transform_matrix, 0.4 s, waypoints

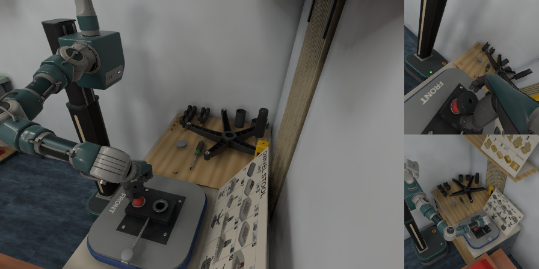R 426 -423 881, 2 1 -100, -10 99 0, 67, tips 15 6 125, 23 87 126, 6 88 126, -10 40 66, -21 39 60. Base. Camera 741 -842 1429, -20 80 -57, 97 25 2
matrix: -0.995 -0.103 0.017 0.426 -0.102 0.995 0.007 -0.423 -0.017 0.005 -1.000 0.881; gripper: 0.067; thumb: 0.015 0.006 0.125; index: 0.023 0.087 0.126; middle: 0.006 0.088 0.126; ring: -0.010 0.040 0.066; little: -0.021 0.039 0.060
base: 0.000 0.000 0.000

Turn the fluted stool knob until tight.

matrix: -0.667 -0.745 0.003 0.425 -0.745 0.667 -0.002 -0.423 0.000 -0.004 -1.000 0.881; gripper: 0.066; thumb: 0.015 0.005 0.125; index: 0.024 0.088 0.126; ring: -0.010 0.040 0.065; little: -0.021 0.039 0.059
